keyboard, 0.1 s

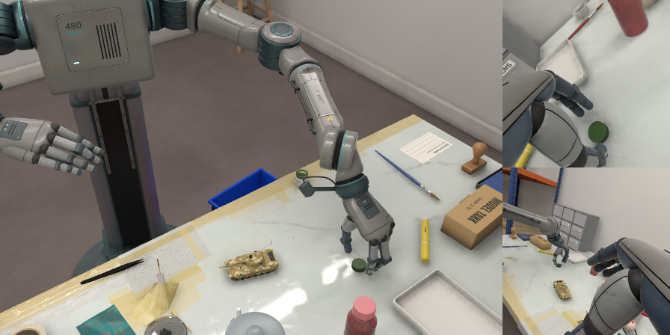R -314 566 729, 54 81 24, 81 -41 -42, 93, tips 15 -10 122, 21 103 119, 4 105 123, -13 105 119, -28 101 98. L 209 783 681, -2 100 -1, -61 0 79, 48, tips 15 -16 122, 24 -79 123, 6 -79 123, -8 -32 78, -18 -32 70. Camera 1565, 0 63 78, 100 1 0

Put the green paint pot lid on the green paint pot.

L> f5 x3 thumb 0 -2 0
